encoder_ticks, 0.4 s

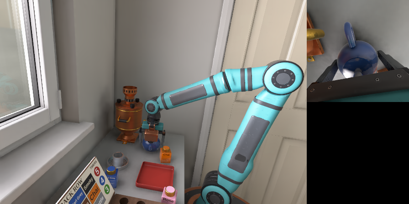R joints -10 -16 135 0 61 -111, 435 62 34, 0 0 -100, -86 -52 0, 110. Camera -66 806 558, 54 -79 -30, -81 -58 8
1939,1860,3588,2044,2742,780,110

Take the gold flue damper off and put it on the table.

1939,1831,3524,2044,2835,779,110
